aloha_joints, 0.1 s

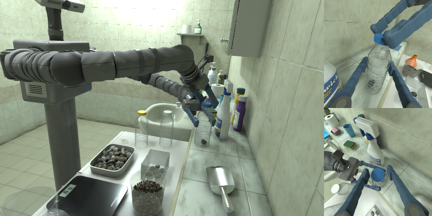R joints 95 31 -88 70 -94 61 -31, 757 -78 201, 45 55 -70, 77 -63 0, 55. L joints 71 20 -80 61 -45 28 -80, 754 -77 108, 43 -88 -22, -90 -44 0, 61. Camera 724 -892 430, -18 93 -32, 98 21 6
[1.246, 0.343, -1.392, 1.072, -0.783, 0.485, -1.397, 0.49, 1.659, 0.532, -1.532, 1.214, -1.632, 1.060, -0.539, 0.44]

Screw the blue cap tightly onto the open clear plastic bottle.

[1.246, 0.342, -1.390, 1.070, -0.782, 0.487, -1.399, 0.46, 1.628, 0.412, -1.465, 0.858, -1.400, 1.361, -1.274, 0.44]
